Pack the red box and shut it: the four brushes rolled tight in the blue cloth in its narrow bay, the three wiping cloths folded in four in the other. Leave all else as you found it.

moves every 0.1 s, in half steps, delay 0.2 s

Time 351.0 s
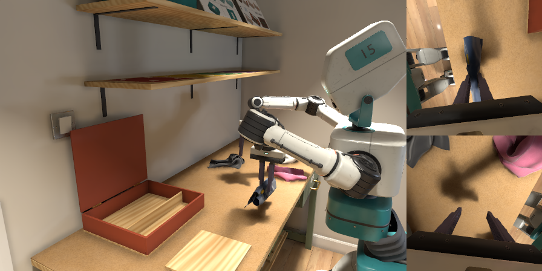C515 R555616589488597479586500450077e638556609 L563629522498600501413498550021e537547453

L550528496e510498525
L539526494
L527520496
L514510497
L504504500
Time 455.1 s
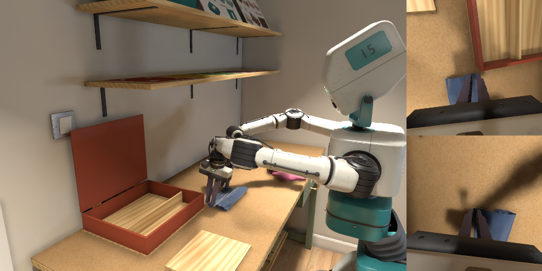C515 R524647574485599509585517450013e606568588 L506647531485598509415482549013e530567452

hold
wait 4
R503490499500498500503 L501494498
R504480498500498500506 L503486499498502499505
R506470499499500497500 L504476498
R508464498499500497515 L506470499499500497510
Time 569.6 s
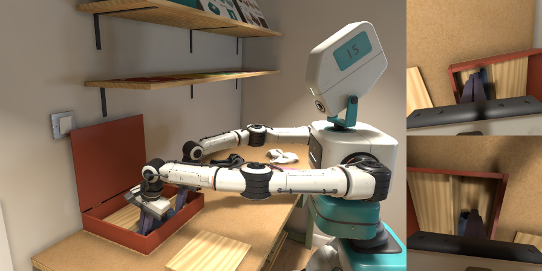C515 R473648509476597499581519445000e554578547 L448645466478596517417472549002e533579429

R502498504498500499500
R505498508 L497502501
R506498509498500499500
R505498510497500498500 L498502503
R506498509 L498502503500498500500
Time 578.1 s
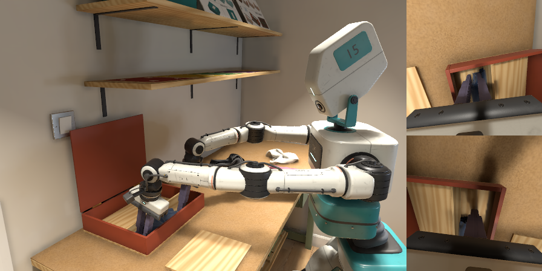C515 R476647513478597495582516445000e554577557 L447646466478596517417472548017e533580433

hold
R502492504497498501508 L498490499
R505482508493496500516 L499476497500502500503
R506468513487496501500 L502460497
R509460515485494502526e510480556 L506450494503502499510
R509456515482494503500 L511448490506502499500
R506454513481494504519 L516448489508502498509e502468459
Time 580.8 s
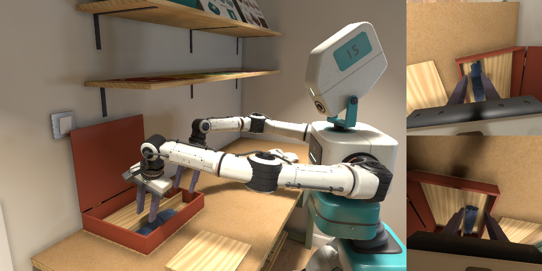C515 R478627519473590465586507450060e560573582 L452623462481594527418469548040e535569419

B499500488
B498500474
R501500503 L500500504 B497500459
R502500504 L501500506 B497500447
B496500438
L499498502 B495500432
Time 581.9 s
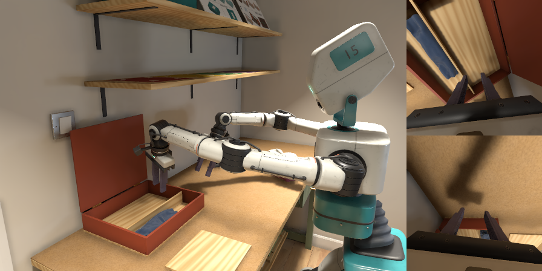C515 R500627567463590476565507424060e598573600 L456623522491594532438470573040e521569455

B497500458
L498500496 B498500472
R499500497 B499500486
R496500495 L498500496500498500500
hold
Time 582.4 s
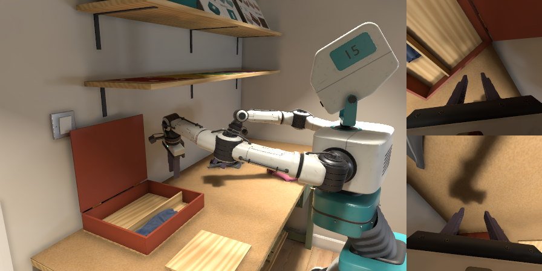C515 R518627590459590483550507414060e621573604 L467623554497594533453470583040e519569476

R500500500
L500500500
hold
hold
R519496507501498498500 L515496498498498499503
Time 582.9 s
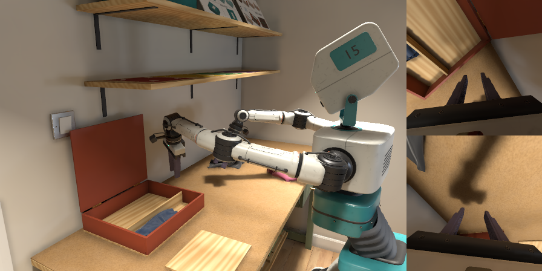C515 R518627590459590484550507414060e621573604 L467623554497594533452470583040e518569476

R541492517503494495504 L533492493497494498507
R564484526504490493500 L552486488496490495500
R578482533505488492507 L565486487494488494512
R588482537506486490500 L572484487494486494500
R588482537507486488505e558480525 L573484485494486494505e496478465
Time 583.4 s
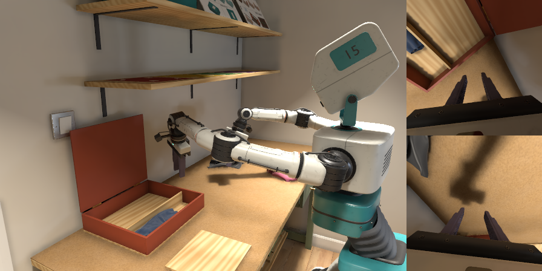C515 R526625593462591484553507416060e627572608 L474621553497595531448472581047e516567470

R588482537507488488500e557478522 L573484485494488491500e501478472
R588482537507488488503 L573484485494488491505
R588482537506486490500 L573484485493486493500
R588480537506486490500 L573484485494486494505
R590480538507486488500 L572484487494488491500
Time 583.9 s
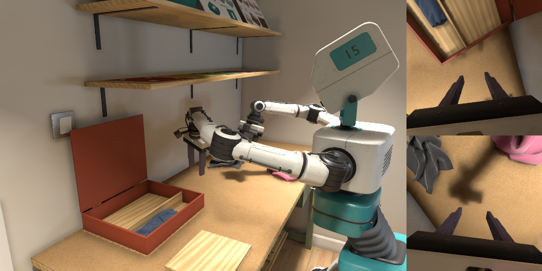C515 R550620603472595487564508423074e643568615 L494617549499597526437479575062e515562460

R588482537507486488506e554488508 L572484487494488491505e505480492
R588482537506486487500e556486505 L572484487493486493500
R590480538507488488500 L573484485493486493505
R587480539506488490500 L573484485494488494500
R587482539506486490505 L573484485494488494505
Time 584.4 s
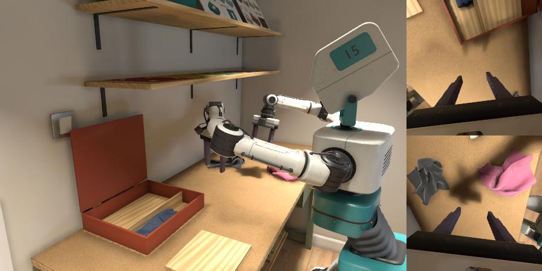C515 R575615613483598490574506433080e659565618 L514613545501598520427487567072e516557457

R588480537507486488500 L571484486494488491500
R588480537507488488503 L572484487494488491505e508478505
R587480539507488488500 L572484487493486493500
R585482537506488490500 L572484487494486494503
R569486529505490492500 L559488490496490495500
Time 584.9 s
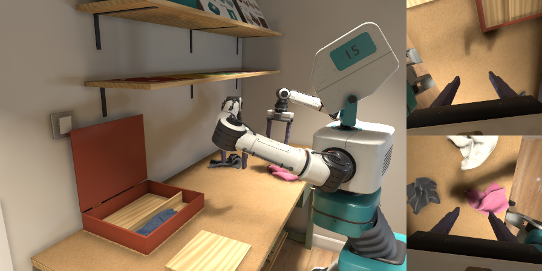C515 R599609623493600496582503443088e675566618 L533609541505599516418495558087e518553457

R548488521504492493500 L540492492496494495500
R524494511 L519496496
R507500504502500497503 L506498499
hold
hold
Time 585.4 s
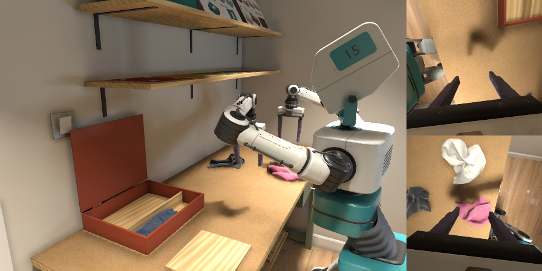C515 R615605630499600500586501450088e684567616 L547606538507599512414500551090e520549459

hold
hold
hold
R502506501498506499497
R504512500497514501496
R507520500499524502500e514502497
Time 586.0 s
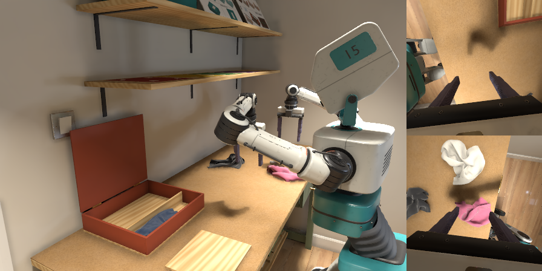C515 R615606630500600500586500449091e683566616 L547605538507599512414500551090e520549459

R507526500500530500500
R509528501500534500500
R509530501498534499500
R509528501498532499500
R509528501500532500496
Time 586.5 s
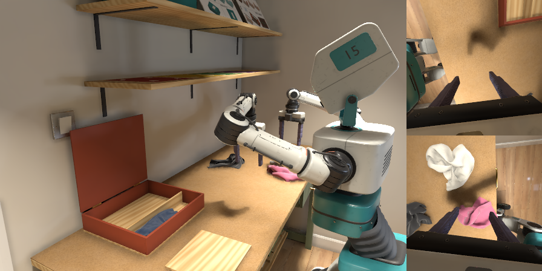C515 R617612630500600499570500429091e686568616 L547605538507599512414500551090e520549459

R509528501500534500500
R509528501497534501496
R509530501498532499500
R507530500500532500496
R509528501500532500500
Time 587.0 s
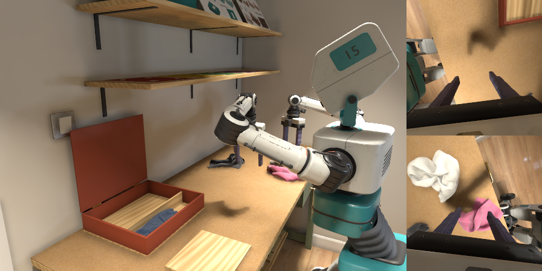C515 R619620631500600498544498410079e690571615 L547605538507599512414500551090e520549459

R509528501498532499496
R507528500498534499500
R509528501499534502496
R509528501499532502500
R509528501498532499496e512502496
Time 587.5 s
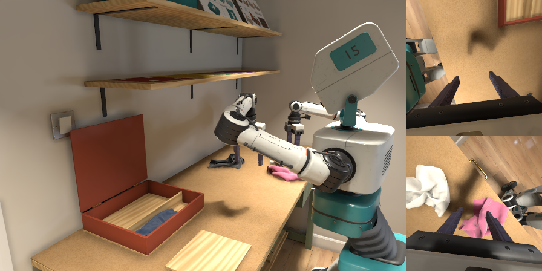C515 R622628631500600497514498401067e693574615 L547606538507599512414500551090e520549459

R509528501498534499500e512502496
R509528501500534500496e512506496
R510530499500532500500e513504494
R507528500500530500496e509506496
R506520502500526500500
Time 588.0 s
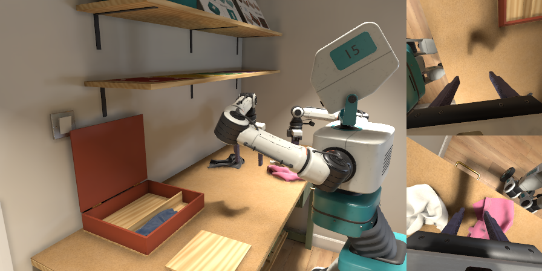C515 R624636631499600497482497402059e697576613 L547605538507599512414500551090e520549459

R504516500500518500496
R503508499500510500500
R500502500498504499496
R500500500
R500500500500498500496
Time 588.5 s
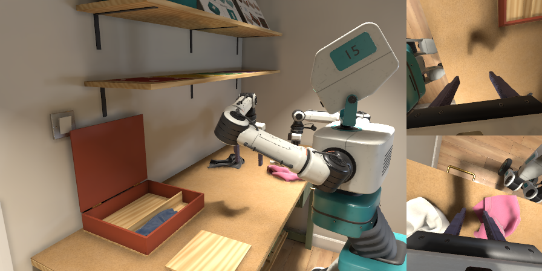C515 R625640631499600497465497406047e699577613 L547605538507599512414500551090e520549459

hold
R500500500500500500496
hold
R500500500500500500496
hold
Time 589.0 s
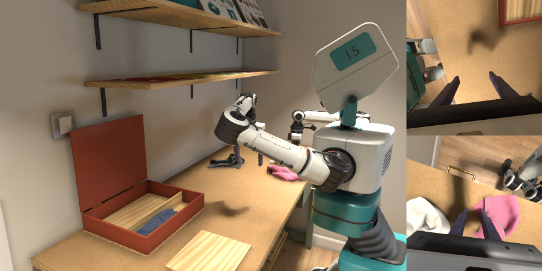C515 R625640631499600497465496406039e698577613 L547605538507599512414500551090e520549459

R500500500500500500506
R500504500
R500510500
R501516498
R501522498500500500496
R503526499
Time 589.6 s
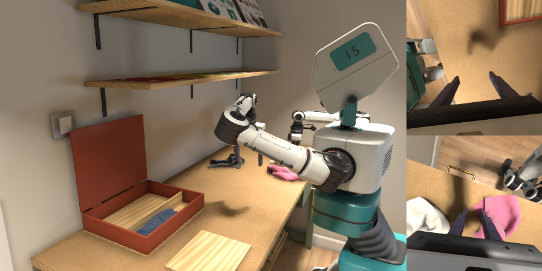C515 R625641631499600497465496406041e698577613 L547605538507599512414500551090e520549459

R503526499502500501496
R501522498
R501516498
R500510500500500500495
hold
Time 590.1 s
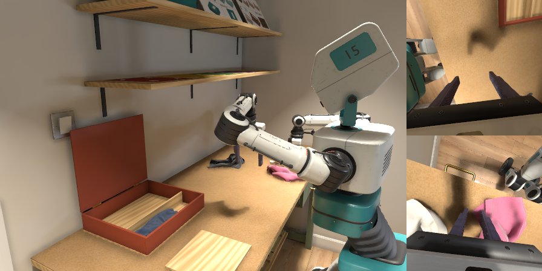C515 R626648631498600497465497406037e699579612 L547605538507599512414500551090e520549459

hold
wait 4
R500502500
R500504500
hold
R500502500
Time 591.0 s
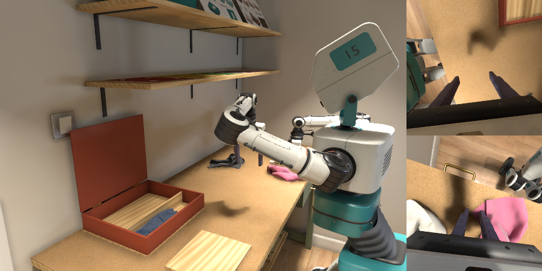C515 R626649631498600497465497406032e699579612 L547605538507599512414500551090e520549459

R500502500
R500504500
R500504500
R500504500
hold
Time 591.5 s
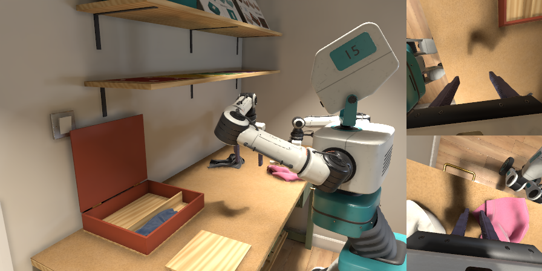C515 R626650631499600497465497406032e699579612 L547605538507599512414500551090e520549459

hold
R500502500500500500496
R499504497
R498504496500500500496
R497504493
R499504494500500500496
R499504494
R499504494500500500496
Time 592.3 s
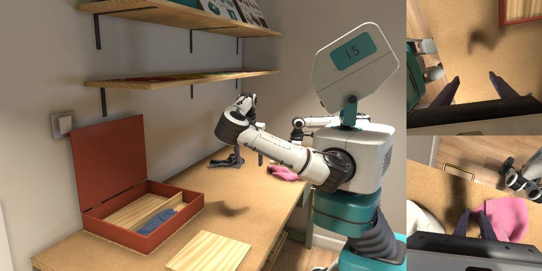C515 R626650630498600497465497406028e699579612 L547605538507599512414500551090e520549459

R497504493
R499506494500500500496
R499506494
R499506494500500500496
R498506492
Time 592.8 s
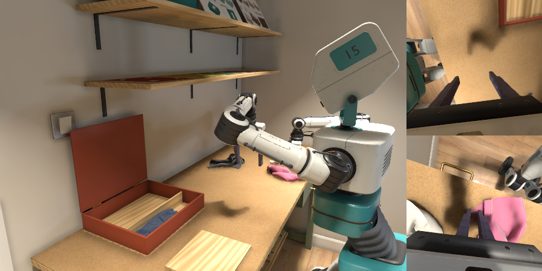C515 R625650629498600497465497406019e699579612 L547605538507599512414500551090e520549459

R499506494498500499496
hold
R501506498500500500497
hold
R502506501500500500497
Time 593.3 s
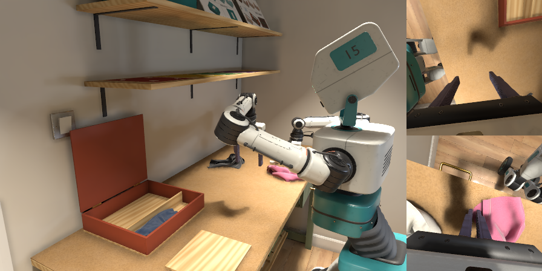C515 R625650628498600497465497406011e699579613 L547605538507599512414500551090e520549459

hold
R502506501
hold
hold
R498490499499492502500 L500502500503498499500
R494470498500484504500 L498502499507498497497
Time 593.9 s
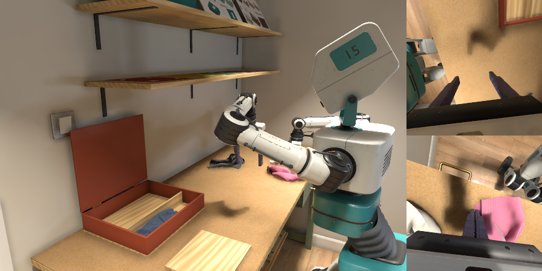C515 R625650627498600497465497406002e699579613 L547605538507599512414500551090e520549459

R486446496500478507500 L495502497509500494500
R483430494502472508497 L494504494511500493500
R481426493501468510500 L494506494511500493500
R481426493499468509500 L494504494511500493500e493514462
R481426493499468509505 L493504496513500491500e495514464
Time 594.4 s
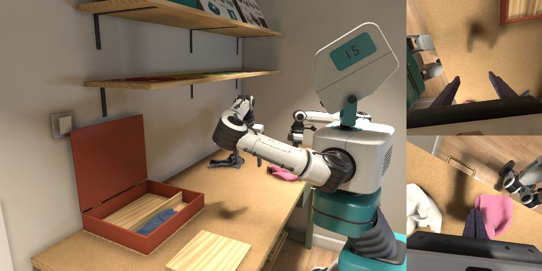C515 R622637626493600497484496401002e699578612 L546606537511597520413500550087e518552454

R479426492501468510500 L493504496514500492500
R475438487505468508500 L493504496513500494500
R472450480509470508500 L494504494511500493496
R467456477512470507500 L493504496511500493500
R466456476512470507500 L494502494511500493495
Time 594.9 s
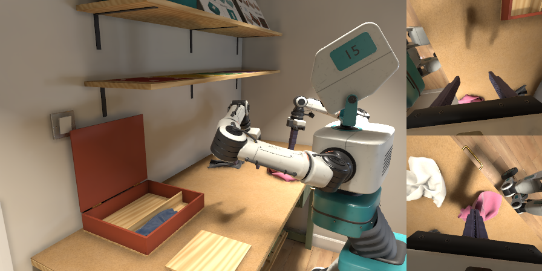C515 R616619623486599496515498401002e696574613 L544607536518593531413500550087e516557444

R467456474512470507500e481480504 L493502496513500491500
R467456474511470509500e482476503 L494504494513500491500
R466456476511470509500 L494504494513500494500
R466458476512470507500 L493502496513500494500
R467456474512470507500 L494504494513500491497
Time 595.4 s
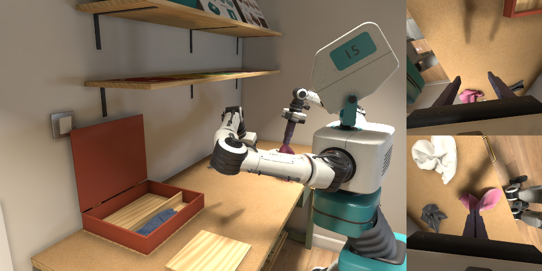C515 R606606617479598502542511410002e691569615 L542608535524588542413500550082e516563435

R467456474512470507500 L494502494513500491500
R466456476512470507500 L493502496511500493500
R466456476511470509500 L493502496511500493500
R467456474511470509500 L494504494514500492500
R467456474512470507500 L494502494514500492497
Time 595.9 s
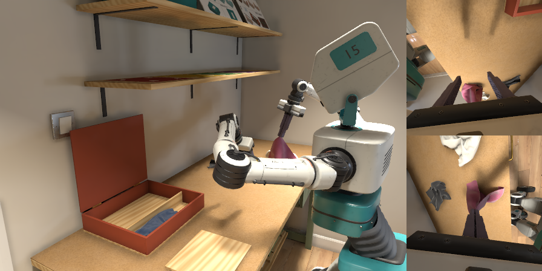C515 R597594610471596506564524427002e684564616 L541609533530580551413500550079e517569426

R465456473512470507500 L494502494511500493500
R465456473511472509500e477474495 L494502494511500493500
R466450471510480511500 L494502494513500491500
R465446469509486513500 L494502494513500491500
R465442466506492513500 L492502495511500493500
